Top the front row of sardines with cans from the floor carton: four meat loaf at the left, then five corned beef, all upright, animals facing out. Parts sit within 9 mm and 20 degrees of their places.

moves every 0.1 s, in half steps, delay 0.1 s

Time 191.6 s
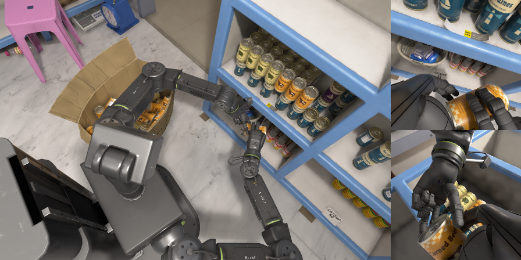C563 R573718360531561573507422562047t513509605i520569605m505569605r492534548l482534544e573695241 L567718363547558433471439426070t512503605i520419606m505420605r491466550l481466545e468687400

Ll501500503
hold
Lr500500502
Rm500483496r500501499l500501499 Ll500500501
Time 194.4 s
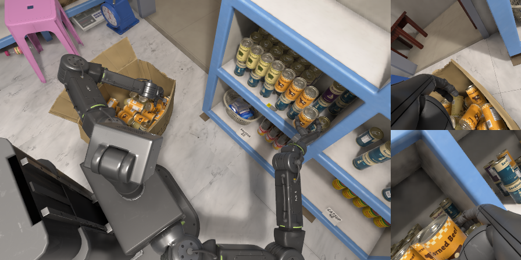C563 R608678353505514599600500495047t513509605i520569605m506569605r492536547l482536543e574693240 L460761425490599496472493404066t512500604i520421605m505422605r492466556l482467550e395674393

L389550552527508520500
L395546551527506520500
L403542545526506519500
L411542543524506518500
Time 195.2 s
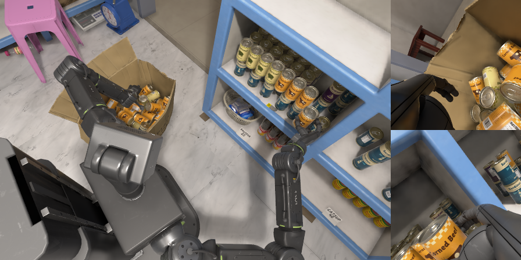C563 R608678353506514599600500494047t513509605i520569605m506569605r492536547l482536543e574693240 L430781440472593522464511407066t512500604i520421605m505422605r492466556l482467550e396678394

L494510502
hold
hold
hold
R520502516 L476530496524500504500
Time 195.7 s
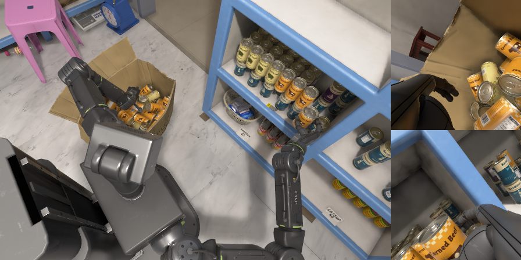C563 R608678353506514599600500494047t513509605i520569605m506569605r492536547l482536543e574693240 L429782440471593524464512408066t512500604i520421605m505422605r492466556l482467550e397679395

R540504533 L460562493543504504500
R562510553 L461582494543506504500e563588521
R572510561500498500500 L479580501528506499500
R575514561e498482578 L492568510
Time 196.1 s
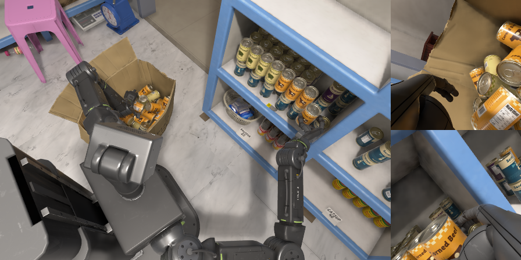C563 R615679360505514599600500495047t513509605i520569605m506569605r492536547l482536543e574693249 L423792440470586541462529412066t512500604i520421605m505422605r492466556l482467550e405691397

R568516558e495480577 L495558515t500496500i500505500m500503500
R549516542 L496548517t500494500i500507500m500505500
R528512525 L498538515t500494500i500507500m500505500
L499524510t500494500i500507500m500505500
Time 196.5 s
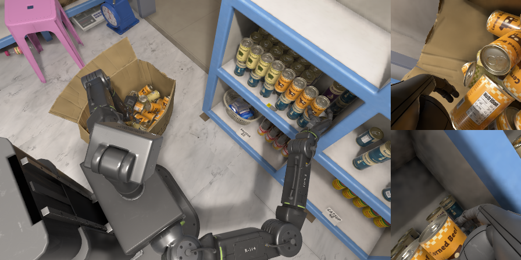C563 R626682369504514599600500496047t513509605i520569605m506569605r492536547l482536543e573690259 L422802443471585544461532413057t513496604i520427605m505425605r492466556l482467550e412700398

Rt503528494i499486498m499487497 Lt500494500i500506500m500505500
Rt501510499i499495499m500495499 Lt500495500i500501500m500505500
Rt500499500i500501500m500501500 Lt500500501m500505500
Rt500499500i500501500m500501500 Lt501487499i499507500m500505499r500500499l501500499
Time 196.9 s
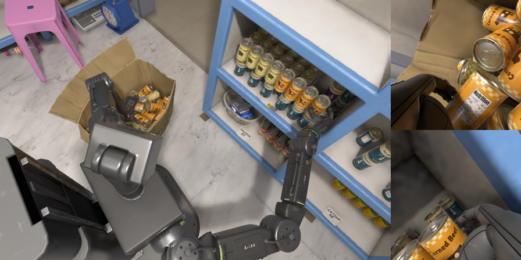C563 R626683370504514599600500496049t513508605i520569605m505569605r492536547l482536543e573690260 L422805444471585544462532413050t512493604i520429605m505430605r492466556l482467550e413701397

Rt500499500i500502500m500502500 Lt502474496i499514499m500511498r500500497l501500498
Rt500499500i500502500m500502500 Lt503464491i499519498m499516496
Rt500495499i500505500m500505500r500499501l500499501 Ll500500498
Rt500493499i500507500m500507500r500499503l501497502 Lt503465490i498520497m499518495r500500498l500500498
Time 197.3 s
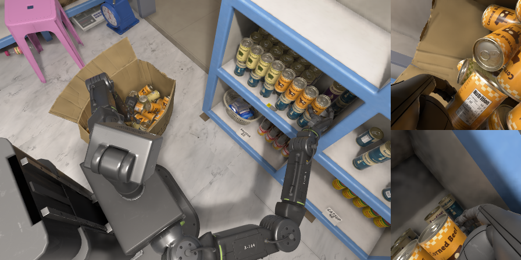C563 R626683370505514599600500495054t513506605i520572605m506572605r492536547l482536543e573690260 L422805444471585544462532413047t512490605i520431605m505430605r492466553l482467548e413701397

Rt500496500i500504500m500504500r500499506l501497503 Lr500500498
Ri500501500m500501500r500499505l500499504 Lt503465490r500500498l501500498
Rt500501500i500499500l500500503
Rr500500502l500500502 Lr500500498l500500498
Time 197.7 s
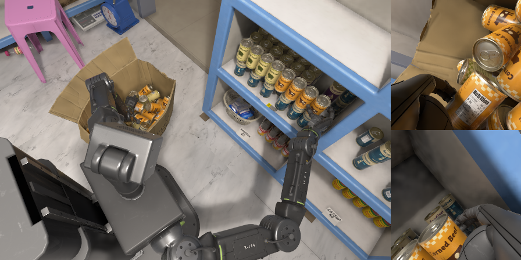C563 R626683370505514599600500495064t513501604i520577605m506577605r492534552l482533546e573690260 L422805444471585544462532413047t512490605i519431605m505431605r492467551l483467546e413701397

Rt500501500r500500502l501499502
Rl500500501
Rr500500502l500500501 Lr500499498l500499499
Rl500500501
R499494498 L501496497
R499484498 L501484494
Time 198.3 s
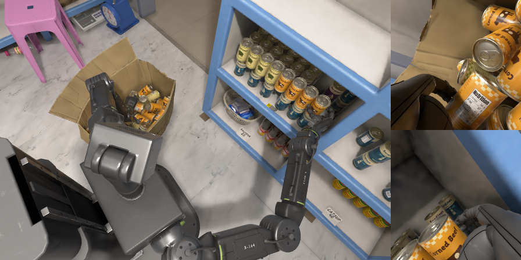C563 R626683370505514599600500495062t513502604i520576605m506577605r492534555l482532549e573690260 L422805444471585544462532413047t512490605i519431605m505431605r492466548l482466544e413701397

R499470498l500501501 L501468487
R501456497 L501448483m500517496r500499499l500499499
R501448497 L501430480
R501446497 L504390483
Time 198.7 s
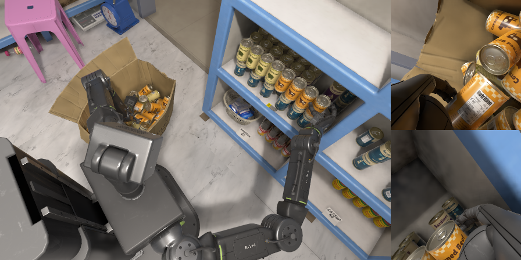C563 R626677370504514599600500495062t513502604i520576605m506577605r492534556l482533550e573687260 L423798442471585544462532413047t512490605i519431605m505431605r492465547l482465543e408695398

R497446495 L501356487
R480452480e508474478 L501336494
R459460455t500498500i500502500m500502500 L501336497
R440476410497496499500t500495500i500505500m500505500 L500338500e412398430
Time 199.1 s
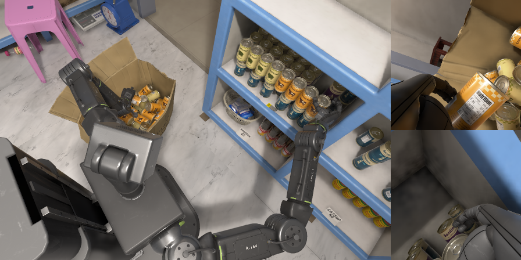C563 R624669367505514599600500495063t513502604i520577605m506577605r492534556l482533550e575682257 L423773440470585544462531413047t512490605i519431605m505431605r492465547l482465543e393676392

R428488366490490499500 L500336500
R439500327480484499500 L500336500
R460506307474478500500e475454298 L499342498
R492508306471478499500m499506499 L501354497
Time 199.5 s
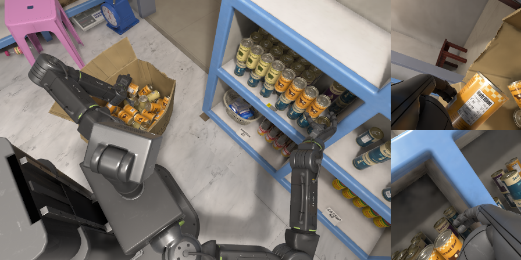C563 R613668342498523597600499502071t513497604i520581605m506580606r492534556l482533550e574680229 L423746440471585544462531413047t512490605i519431605m505431605r492465547l482465543e381660379

R502506337476476499500 L501376497
R505502392484482501500 L500418500
hold
hold
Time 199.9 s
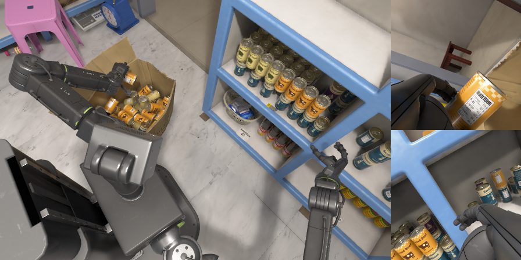C563 R613669321488533594599500512072t513497604i520581605m505582605r492534556l482533550e568674209 L423730440471585544461531413047t512490605i519431605m505431605r492465547l482465543e377651370

hold
hold
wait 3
R501500497499500498500
hold
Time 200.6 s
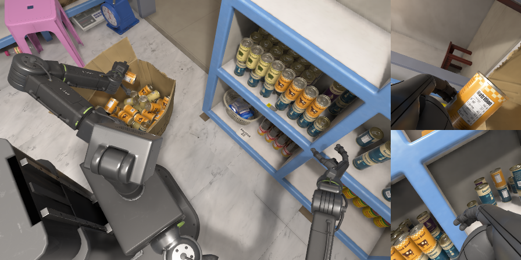C563 R613669321488534593599500513072t513497604i520581605m505582605r492534556l482533550e568674209 L423730440471585544462532413047t512490605i519431605m505431605r492465547l482465543e377651370

hold
hold
R491498504498498489500t500498500i500502500m500502500 L535494487493506497500
R482496509496494479500t500497500i500503500m500503500 L569492477486514493500
R474496515495492470500 L598488468479520490500
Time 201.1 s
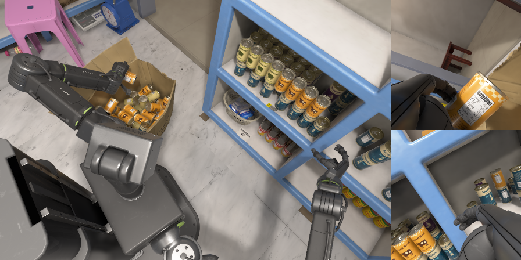C563 R613669321488535593599497514074t512496604i520583605m505583605r492534556l482533550e568674209 L426730439472586543460530413047t512490605i519431605m505431605r492465547l482465543e378651371

R472494516496490467500 L608488464475522487500
R470494517495490466500 L614486460474522488500
R468494516495490463500 L621484458472524487500
R464494518494490461500 L627482454471526485500
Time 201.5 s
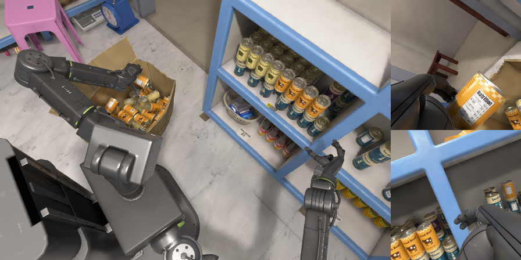C563 R608669324491540591596479519078t512494604i520584605m505585605r492534556l482533550e568675210 L444728433482593533451521415047t512490605i519431605m505431605r492465547l482465543e382652376

R462494519494488457500 L631480449470528483500
R459494521492488455500 L638476445468528483500
R457494523491488453500 L645472440468530483500
R455494522493488452500 L651468436465530482500
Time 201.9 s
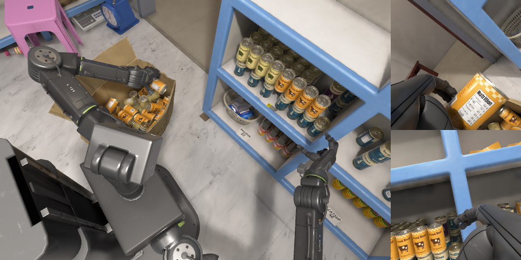C563 R602668327496546589586456527078t512494604i520584605m505585605r492534556l482533550e569676211 L467726424494598517440510421047t512490605i519431605m505431605r492465547l482465543e388658385

R453494523492486450500 L654466432464532480500
R451496524491486449500e504502507 L656462428463534479500
R448496526493486448500e506500513 L657458426463534479500
R445496526493484448500e506500513 L657454423461534480500
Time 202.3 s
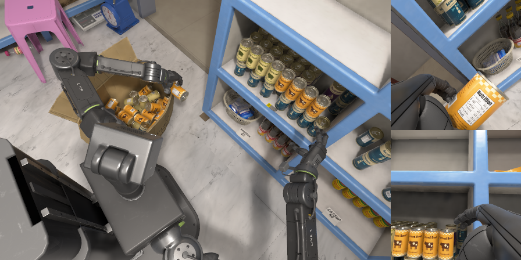C563 R595667331504551586567435535078t512494604i520584605m505585605r492534556l482533550e569677213 L494720412506600496427502432047t512490605i519431605m505431605r492465547l482465543e400673397

R447500525493484448500 L656452421461534480500e635598551
R446500523490486447500 L652448422461534480500
R446500523491486449500 L646446423464534480500
R447500522492486450500 L639444428464532480500
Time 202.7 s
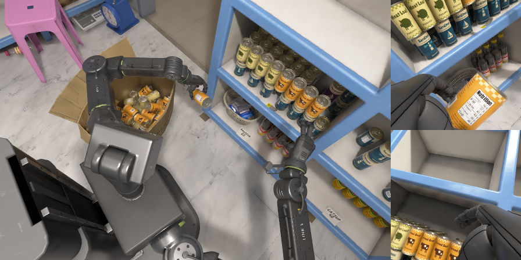C563 R586668336513553584541420544078t512494604i520584605m505585605r492534556l482533550e570677215 L520712398513595471414496448047t512490605i519431605m505431605r492465547l482465543e424688405

R449502521493486452500 L633444429466530481500
R451502520493486452500 L623444433468528483500
R453502519492488455500 L617446437468526483500
R457502518492488458500 L608448443470526483500
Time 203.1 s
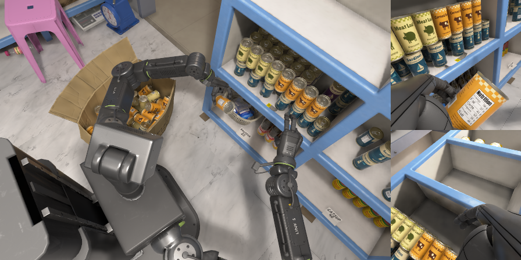C563 R578668339521552583513414550078t512494604i520584605m505585605r492534556l482533550e572677218 L543703385514585450406496466047t512490605i519431605m505431605r492465547l482465543e448694404

R457504518494490461500 L601450447471524485500
R459504517495490463500 L594450450474522486500
R462506515493490464500 L588452453474520486500
R464504514495490466500 L582454454474520486500
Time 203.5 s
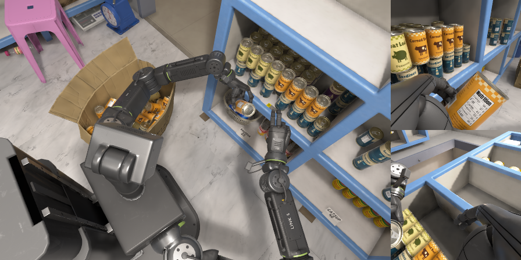C563 R571669343528549582490416553078t512494604i520584605m505585605r492534556l482533550e573676221 L560694375512574434402499481047t512490605i519431605m505431605r492465547l482465543e466695399

R465504513494490468500 L574456460478518488500
R475502509496494479500 L551468472485512491500
hold
L508496497
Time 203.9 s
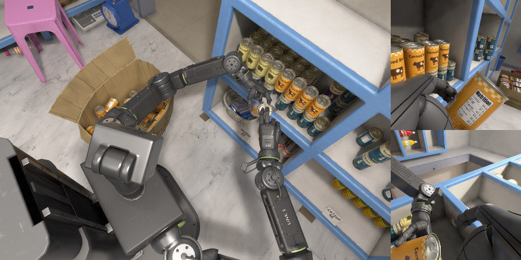C563 R566670345532547582474421555078t512494604i520584605m505585605r492534556l482533550e573675223 L571687369509565425400504492047t512490605i519431605m505431605r492465547l482465543e478693394

hold
L498500501500498500500
L498498501
hold
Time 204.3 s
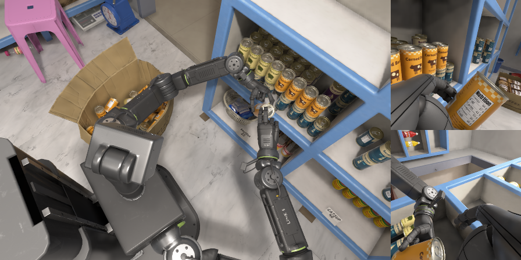C563 R566669345533547582474421555078t512494604i520584605m505585605r492534556l482533550e573674223 L572687369510565424400504491047t512490605i519431605m505431605r492465547l482465543e478694394

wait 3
R497498499
hold
hold
R506512525500502500500
R515526550498504501500
R522536567e514520570
R522536567498502501500t500504500i500497500m500497500 Le499494503
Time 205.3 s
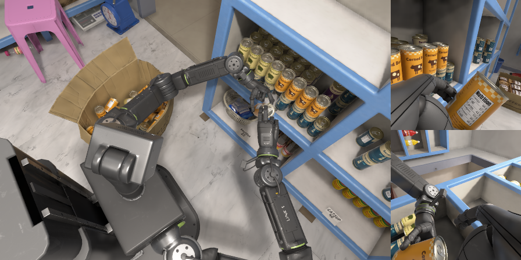C563 R568672350533547582475421556078t512494604i520584605m505585605r492534556l482533550e575677229 L572687369510565424401504491047t512490605i519431605m505431605r492465547l482465543e478694394

R521532558t500506500i500494500m500495500
R517526546t500506500m500495500
R511516528t500506500i500495500m500495500
R504506514t500506500i500494500m500495500
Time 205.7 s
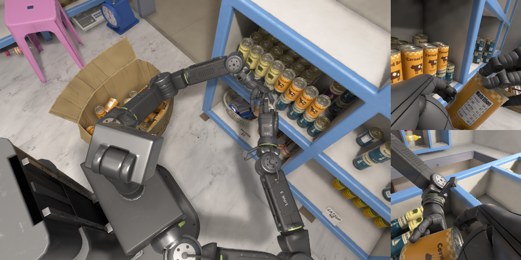C563 R571678359533548581475421557066t513500604i520578605m505580605r492534556l482533550e576680237 L572687369510565424401504491047t512490605i519431605m505431605r492465547l482465543e477693395

R500500504t500506500m500495500
Rt500506500i500495500m500495500
Rt500505500i500495500m500495500
Rt500500501i500495500m501500500
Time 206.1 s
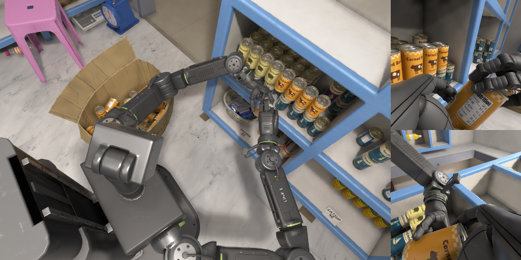C563 R572678360533548581475421557054t513506604i520572605m505574605r492534556l482533550e576680238 L572687369510565424401504491047t512490605i519431605m505431605r492465547l482465543e477693395

Rt500506500i500497500m500498500
Rt501521498i499492500m500491499r500500498l500500498
Rt502534493i499486499m500485497
Rt503536491i498483498m500483496r500500497l501500498 Lt502473494i500515498m500512498r499499500
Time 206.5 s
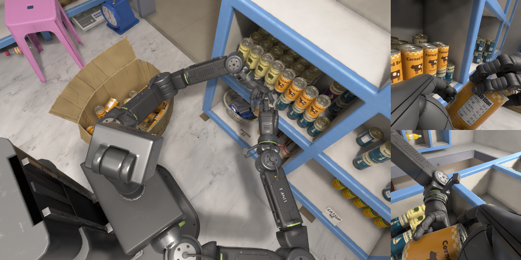C563 R572678360533548581475421557051t512508605i520570605m505572605r492534555l482533549e576680238 L572687369510565424401504491047t512490605i519431605m505431605r492465547l482465543e477693395

Rt504536490i498482497m500482496l501501498 Lt501490500i500505500m500504500r500499500
Ri498481497r500500498 Lt500501500i500499500m500499500r500501500
Rr500500498l500500498 L499500498t500501500i499499500m500499500r500501500
Rr500500498l500500498 Lt500501500i500498500m500498500
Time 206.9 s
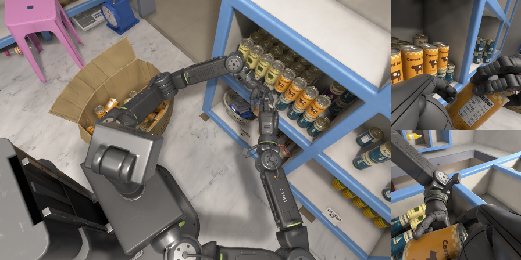C563 R572678360534548581475421557049t513509605i520570605m505571605r492534552l483534547e576680238 L572687369510565424401504491050t511493605i520430606m505429605r492465547l482465543e477693395

Lt500501500i500498500m500498500
Rt503536490r500500498l500500498 Lt501505499i500495500m500495500r500500501l500501501
Lt501510499i500490500m500490500r500500503
Lt501508500m500492500r500501503l500501504
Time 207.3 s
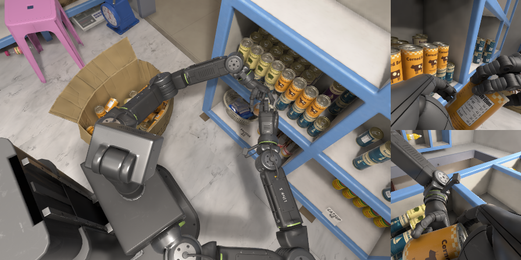C563 R572678360533548581475421557049t513509605i520570605m505571605r492534550l482534545e576680238 L572687369510565424401504491058t512496604i519425606m505425605r492465548l482466543e477693395

Rr499501498l500501499 Lt501504500i500497500m500497500r500501506
hold
Lt500499500l501501503
Lr500500502
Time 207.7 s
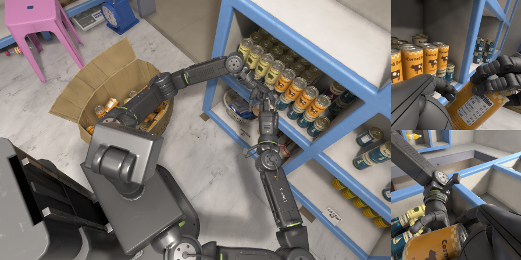C563 R572678360533548581475421557049t513509605i520570605m505571605r491535548l482535543e576680238 L572687369510565424401504491069t513502604i519420606m505420605r492467554l482467547e477693395

Ll501501502
hold
Ll500500501
L499492506
L494470532e502472506
R502496499498502501500 L487448561e493438519
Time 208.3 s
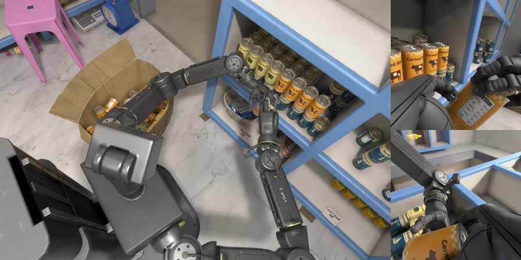C563 R572678360533548581475421557049t513509605i520570605m505571605r491535548l482535543e576680238 L572686370509565424400504491069t512501604i519420606m505420605r492467555l482467550e478692395

R519494497493514504500 L459442588503492505500e462430534
R544492495485526507500 L428454596505482511500e428434546
R566488491479540511500 L400488578507472519500e392464550
R581486486473550513500 L388522551508468523500e374488545
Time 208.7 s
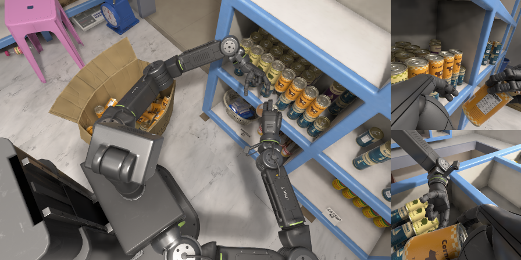C563 R578678360541554573486425564049t513509605i520570605m505571605r491535548l482535543e576674239 L562678385512567427402499483069t512501604i519420606m505420605r492467555l482467550e467681402

R592484477469558515500 L374552529509464525500e357502537
R599482470465564515500 L363568519508462528500
R601480461461566518500t502536490i499482497r500501499l500500499 L352574517509460530500
R598480456461568518500 L349576516511460531500
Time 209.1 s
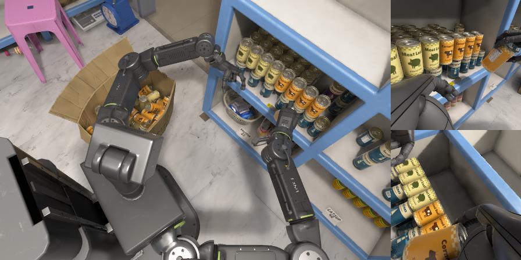C563 R595676355556570544517438577049t513509605i520570605m505571605r491535547l482535543e575660242 L540688390518573434409486461069t512501604i519420606m505420605r492467555l482467550e441681407

R587480451464566518500e483432540 L353570516512462530500
R576478449466562517500 L361564513511464528500
R563478450469556515500 L372558511509468525500
R550480456473548513500 L388550510507474522500
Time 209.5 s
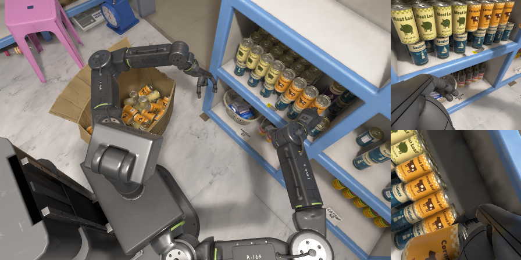C563 R609674345557582508551458575049t513509605i521569605m506571605r491535547l482535542e572650248 L517700393520580443423476440069t512501604i519420606m505420605r492467555l482467550e416678404

R533486470481532507500 L425534505505482516500
L462516503
R506496494496506500500 L487504499500498504500
hold
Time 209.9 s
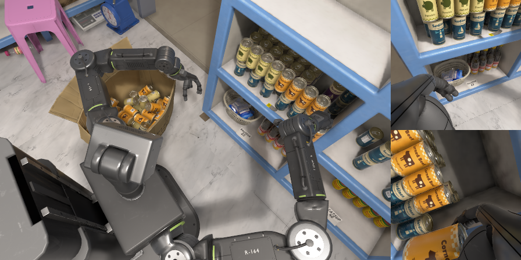C563 R613672341554584493562466570049t513509605i521569605m506571605r491535547l482535542e571647252 L507705394519582446430472434069t512501604i519420606m505420605r492467555l482467550e407675400

hold
hold
R520500516
R540504533499500503500
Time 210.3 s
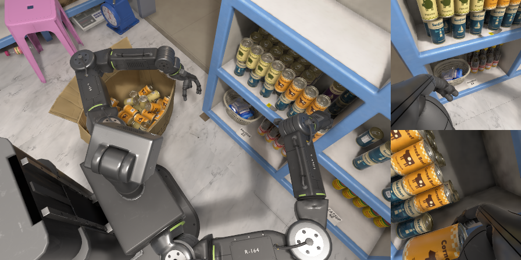C563 R614672342554584493562466570049t513509605i521569605m506571605r491535547l482535542e571647253 L507705394518582446430472434069t512501604i519420606m505420605r492467555l482467550e407676401

R562510553498500504500
R573512562496500505500e485518588
R574514564498500504500e480522598
R569514560499500503500e475526599
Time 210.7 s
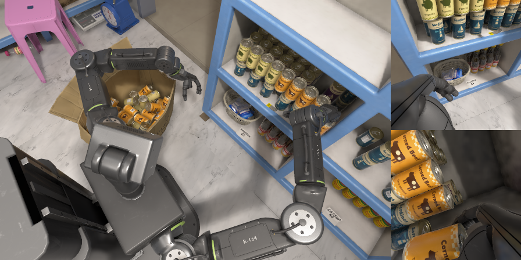C563 R626675352551586490564470571049t513509605i521569605m506571605r491535547l482535542e569650266 L507705394518582446430472434069t512501604i519420606m505420605r492467555l482467550e407676401

R552516545e479526578
R533514529500500500500
R516508514
R508502505t503528494i498486498m499488498
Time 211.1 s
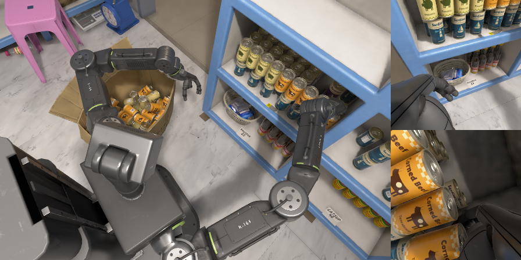C563 R632677358550586490564471571049t512509605i521569605m506571605r491535547l482535542e566653277 L507705394518582446430472434069t512501604i519420606m505420605r492467555l482467550e407675401

R503502501t501510500i499495500m500496500
Rt501500500i500501500m500501500
Rt500499500i500501500
Rt501499500i500502500m500502500
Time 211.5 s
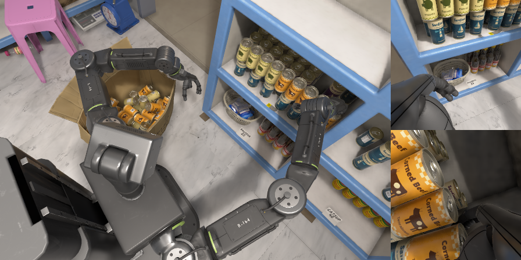C563 R633677358550586490564471571053t512507605i521571605m506573605r491535547l482535542e566654277 L507705394518582446430472434069t512501604i519420606m505420605r492467555l482467550e407675401

Rt501498500i500502500m500502500
Rt501495499i500505500m500505500r500500501l500500501
Rt501491499i500507500m500507500r500498503
Rt500495500i499504500m500505500r500499505l500499503
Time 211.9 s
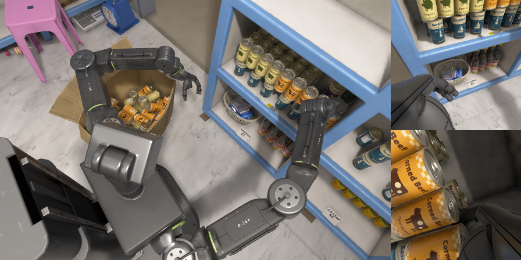C563 R633678358550586490564471571063t513501604i521576605m506578605r492535548l481535543e566654277 L507705394518582446430472434069t512501604i519420606m505420605r492467555l482467550e407676401

Rt500499500m500501500l501498505
Rm500498500r500500502
R498498497r500500503l500500503
Rl500500501
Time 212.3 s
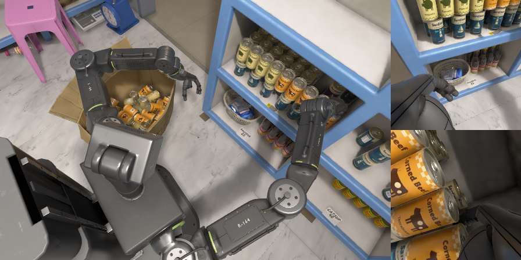C563 R633678358550586490564471571065t513500604i520577605m506578605r492534552l482533548e566654277 L507705394518582446430472434069t512501604i519420606m505420605r492467555l482467550e407675401

R498496497l500500501
Rr500500502l500500501
hold
R498494497t500498500i500502500m500502500l501500501
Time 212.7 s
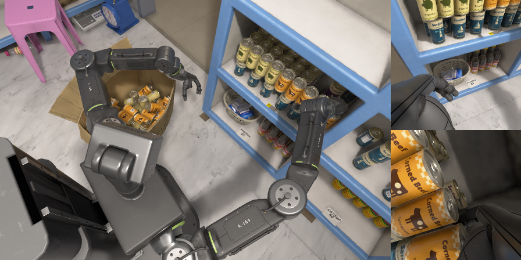C563 R633677358550586490564471571065t513500604i520577605m506578605r492534555l482533549e566654277 L507705394518582446430472434069t512501604i519420606m505420605r492467555l482467550e407675401

R498482497t500493500i500508500m500508500
R497468495502500499500t500489499i500511499m500511500
R498468497507504488500m500509500
R498476497514508477500
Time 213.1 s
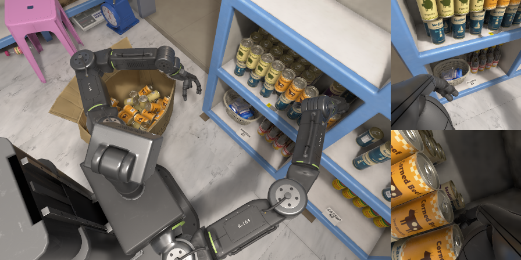C563 R632674358551585491564469570081t513490603i520588605m506588606r492534555l482533550e565652277 L507705394518582446430472434069t512501604i519420606m505420605r492467555l482467550e407675401

R497492495522512467500
R494502494526514459500
R490508492529514456500
R487510491529514453500
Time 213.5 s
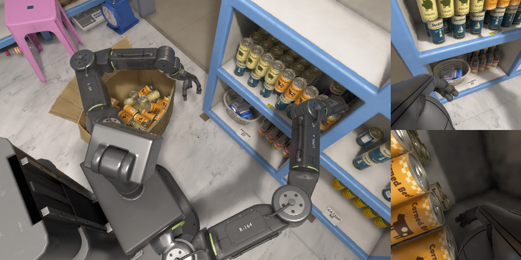C563 R632673358568573496560447560081t513489603i520589604m506590606r492534555l482533550e568653271 L507705394518582445430472434069t512501604i519420606m505420605r492467555l482467550e407675401

R484508489529514456500e509520492
R484508489526514459500e504520500
R488516493520510468500
R493524497514508477500
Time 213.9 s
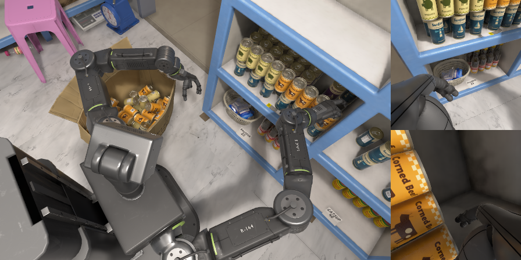C563 R630674356584555501548425546081t513489603i520589604m506590606r492534555l482533550e569656270 L507705394518582446430472434069t512501604i519420606m505420605r492467555l482467550e407676401

R499520498509504487500
R499512498
hold
hold
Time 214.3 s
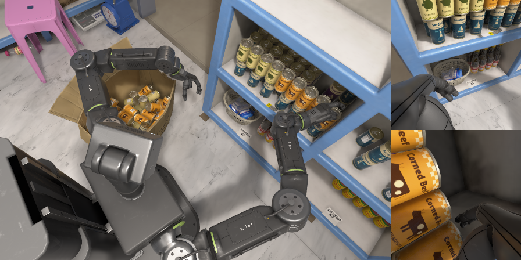C563 R630676356587550501545421542081t513489603i520589604m506590606r492534555l482533550e570659271 L507705394518582446430472434069t512501604i519420606m505420605r492467555l482467550e407676401

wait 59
R504498502
R509498506
R511498510
R512498511
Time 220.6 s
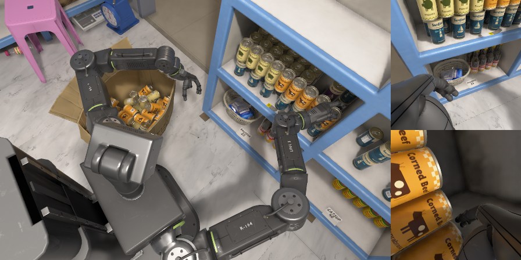C563 R631676357587550501545421542081t513489603i520589604m506590606r492534555l482533550e569660273 L507705394518582446430472434069t512501604i519420606m505420605r492467555l482467550e407676401

R515498512
R515500512
R515500512
R512500511
